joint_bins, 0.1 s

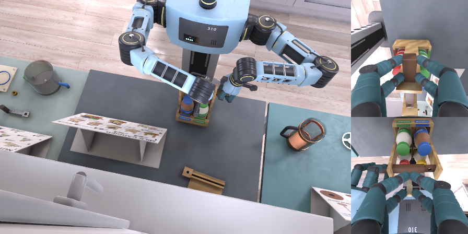R joints 109 3 -88 68 -46 109 -15, 368 46 319, -47 0 -88, 0 -100 0, 0, tips 19 -6 130, 19 7 130, -19 12 131, -19 -12 131. L joints 93 61 -74 136 -70 92 76, 314 140 233, -6 -19 -98, 100 -2 -5, 18, tips 18 17 130, 19 -17 129, -19 -17 130, -19 17 130. Torso joints 677. Base. Camera 881 44 1286, -37 -7 -93, -21 98 1

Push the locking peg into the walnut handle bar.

128 128 128 128 128 128 128 0 128 128 128 128 128 128 128 128 128 128 128 128 128 126 128 128 128 128 129 6 128 128 128 128 128 128 128 128 128 128 128 128 128 128 128 128
